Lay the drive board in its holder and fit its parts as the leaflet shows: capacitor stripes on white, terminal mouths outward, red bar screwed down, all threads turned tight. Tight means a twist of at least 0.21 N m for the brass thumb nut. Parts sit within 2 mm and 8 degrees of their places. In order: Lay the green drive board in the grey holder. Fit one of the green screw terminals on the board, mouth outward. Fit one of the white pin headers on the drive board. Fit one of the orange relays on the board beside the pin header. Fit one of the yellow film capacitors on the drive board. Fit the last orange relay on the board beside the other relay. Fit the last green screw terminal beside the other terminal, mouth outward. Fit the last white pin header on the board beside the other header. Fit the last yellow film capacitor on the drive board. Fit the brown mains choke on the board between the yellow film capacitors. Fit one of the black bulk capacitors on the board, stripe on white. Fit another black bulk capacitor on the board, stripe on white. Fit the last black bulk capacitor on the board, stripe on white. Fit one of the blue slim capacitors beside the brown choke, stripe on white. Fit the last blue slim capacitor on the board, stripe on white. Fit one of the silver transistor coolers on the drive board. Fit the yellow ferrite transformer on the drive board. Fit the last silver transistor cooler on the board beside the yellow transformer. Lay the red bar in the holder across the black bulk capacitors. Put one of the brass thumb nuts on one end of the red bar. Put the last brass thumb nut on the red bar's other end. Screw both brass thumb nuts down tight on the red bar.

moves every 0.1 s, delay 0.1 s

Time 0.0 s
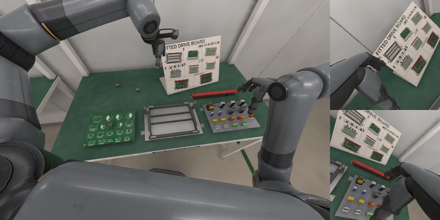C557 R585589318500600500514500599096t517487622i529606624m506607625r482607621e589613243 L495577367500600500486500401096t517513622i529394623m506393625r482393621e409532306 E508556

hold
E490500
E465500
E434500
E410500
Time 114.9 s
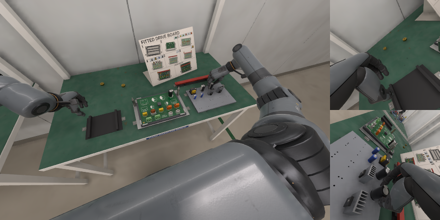C557 R583635391496599516400497491011t514527623i525565625m506544570r487540561e597576303 L405608319500600500529500404034t517479624i526428625m506428625r487460566e374536218 E479556

R501493501t506518495i498481493m500500497e503494500
R501482500t506516496i499482494m500500497r500501497
R499470499t505514497i499484495m500500497
R497462498t505513497i499485495m500500497r500501498
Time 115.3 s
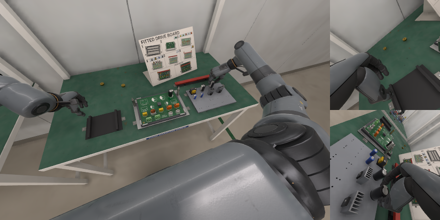C557 R583628391496599517400498491012t515526623i525565625m506544566r487541558e600573302 L404608319500600500529500404034t517479624i526428625m506428625r487460566e374536218 E479556

R488461496i499486496m500501498r500501499
R474468492500501501500t504513497i499487496r500501499
R462480489500502501500i499486496m500501499r500501499
R453492486t503514497e509499489
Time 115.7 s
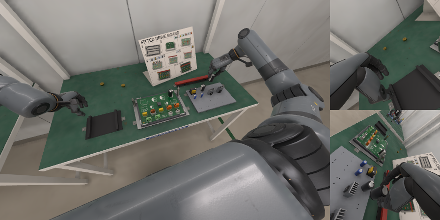C557 R573614388496598517400497492013t517525624i525565625m506545564r486542557e604570298 L404608319500600500529500404034t517479624i526428625m506428625r487460566e374536218 E479556

R449498485500502500500
R448500485500502501500
R448500485500502501500
R448500485500502501500
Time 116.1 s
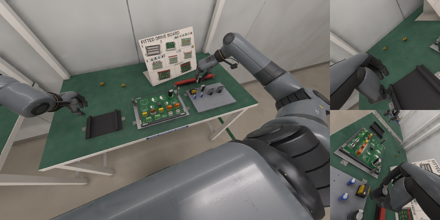C557 R550614381497598517400497495013t516525624i525565625m506545563r486543556e606571296 L405608319500600500529500404034t517479624i526428625m506428625r487460566e374536218 E479556

R448499485t503513497i499487496
R448499485500501501500
R448500485500502501500e491505508
R448500485500502500500
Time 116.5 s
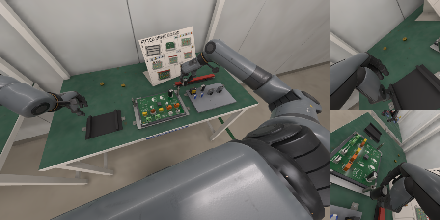C557 R527614375496598517400497498013t516525624i525565625m506545563r486543556e603574298 L405608319500600500529500404034t517479624i526428625m506428625r487460566e374536218 E479556

R448500484501502500500
R448501485501502501500
R455506487500502501500
R466513490
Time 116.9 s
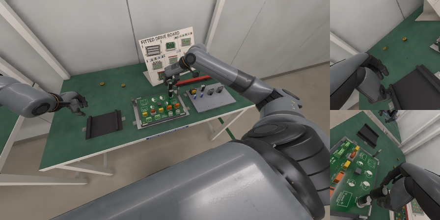C557 R507615370497598517400497501013t516525624i525565625m506545563r486543556e597577303 L405608319500600500530500404034t517479624i526428625m506428625r487460566e374536218 E479556

R478521493
R488525496
R496526498
R499523499
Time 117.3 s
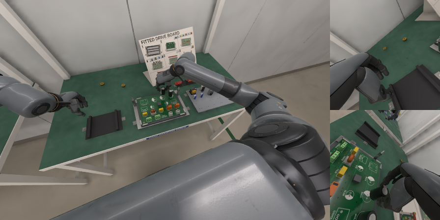C557 R498626367497598517400497501013t516525624i525565625m506545563r486543556e591584304 L405608319500600500529500404034t517479624i526428625m506428625r487460566e374536218 E479556

R500516500
R500508500
hold
hold
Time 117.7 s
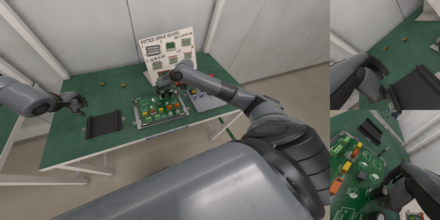C557 R498630367497598517400496501013t516525624i525565625m506545563r486543556e590585303 L405608319500600500529500404034t517479624i526428625m506428625r487460566e374536218 E479556

hold
R500500500501497500500
R499501500501495499500
R499502501501496499500
R499503501
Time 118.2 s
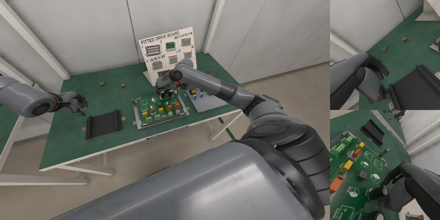C557 R497631367497598519400497496013t516525624i525565625m506545563r486543556e590585304 L405608319500600500529500404034t517479624i526428625m506428625r487460566e374536218 E479556

R499502501
R499502501
R499502500
R500502500
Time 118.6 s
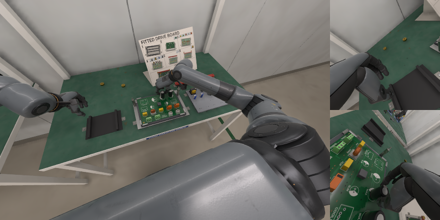C557 R497632368497598519400497496013t516525624i525565625m506545563r486543556e589586304 L405608319500600500529500404034t517479624i526428625m506428625r487460566e374536218 E479556

R500501500
hold
hold
R500501499
R500503500t501509498i499490497
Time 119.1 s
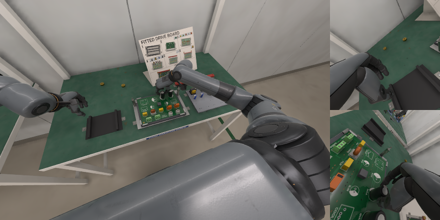C557 R497633368497598519400497496013t516525624i525565625m506545563r486543556e589586304 L405608319500600500529500404034t517479624i526428625m506428625r487460566e374536218 E479556

R500502500t501503499i500497499
Rt500499500i500501500
Ri500501500
Rt500498500i500502500
Rt500498500i500502500
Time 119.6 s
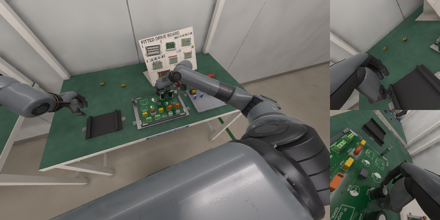C557 R497633368496598519400497496017t516523624i525568625m506545563r486543556e589586304 L405608319500600500529500404034t517479624i526428625m506428625r487460566e374536218 E479556

Rt501495500i501505500m500500502r500499502
Rt501498500m500499506r500499505
Ri500502500m500498507r500498506
Rt500501500m500499507r500498506
R500498500500499500500m500500506r500499505
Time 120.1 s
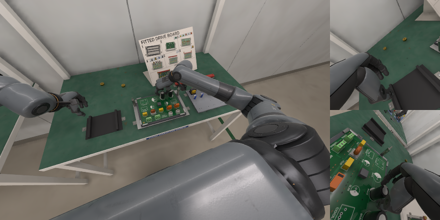C557 R497633368497598519400497496021t517520624i526572625m506543570r487541562e589586304 L405608319500600500529500404034t517479624i526428625m506428625r487460566e374536218 E479556

R500489500r500500504
R502479500
R511473502
R523473506
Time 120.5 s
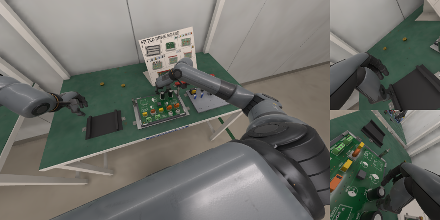C557 R498627368496598519400497495020t517521624i526572625m506544574r487540566e591583304 L405608319500600500529500404034t517479624i526428625m506428625r487460566e374536218 E479556

R536483510499499500500
R545494512
R548500513
R548501513499499500500
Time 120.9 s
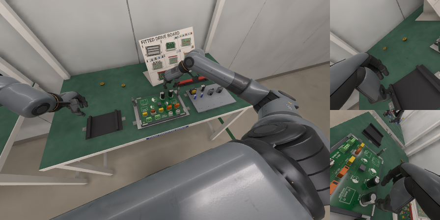C557 R515621372496598518400497494020t517521624i526572625m506544574r487540567e599577300 L405608319500600500529500404034t517479624i526428625m506428625r487460566e374536218 E479556

R548500513
R548500513
R548500513500499500500
R548500513
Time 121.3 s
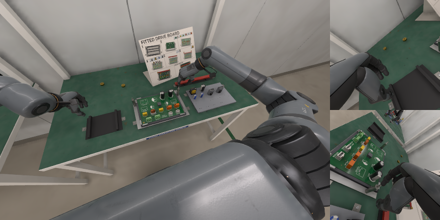C557 R536621378495598518400497493020t517521624i526572625m506544574r487540567e604574296 L405608319500600500529500404034t517479624i526428625m506428625r487460566e374536218 E479556

R549500513499499499500e505491498
R548501513e503492501
R546503513500499499500e500496503
R542506512e497500504
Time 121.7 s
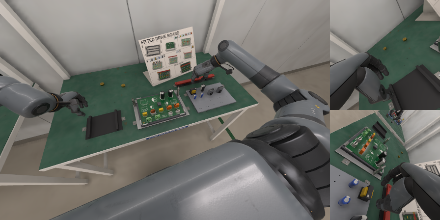C557 R558621383495598517400497491020t517521624i526572625m506544574r487540567e606571296 L404608319500600500530500404034t517479624i526428625m506428625r487460566e374536218 E479556

R528512508e496502504
R513516503
R503511501
hold
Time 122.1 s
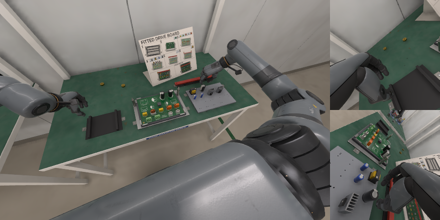C557 R568626386495598517400497491020t517521624i526572625m506544574r487540567e604573297 L404608319500600500529500404034t517479624i526428625m506428625r487460566e374536218 E479556

R500500500500500500500
hold
hold
R499506500
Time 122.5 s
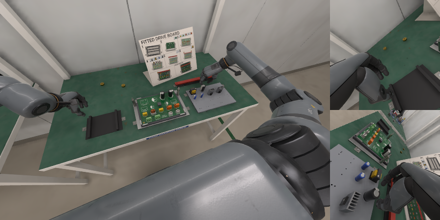C557 R568627386495598517400497491020t517521624i526572625m506544574r487540567e604573297 L405608319500600500529500404034t517479624i526428625m506428625r487460566e374536218 E479556

R499512500
R500514499
R500513500
R500513500
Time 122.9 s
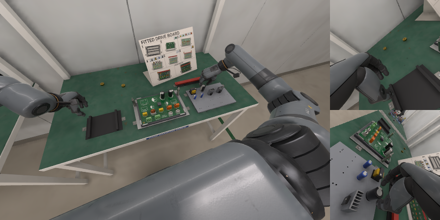C557 R568632386495598517400497491020t517521624i526572625m506544574r487540567e603575297 L405608319500600500529500404034t517479624i526428625m506428625r487460566e374536218 E479556

R500511500
R500506500
hold
hold
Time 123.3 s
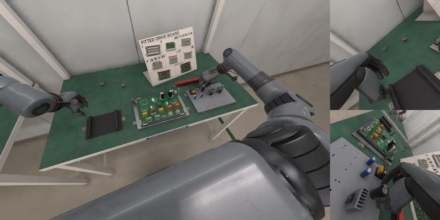C557 R568636386495598517400497491020t517521624i526572625m506544574r487540567e602577297 L405608319500600500529500404034t517479624i526428625m506428625r487460566e374536218 E479556

Rt500503500i500495500
Rt500505500i499493500
Rt500505500i499493499
Rt500504500i500498499
Rt500506499i499492498
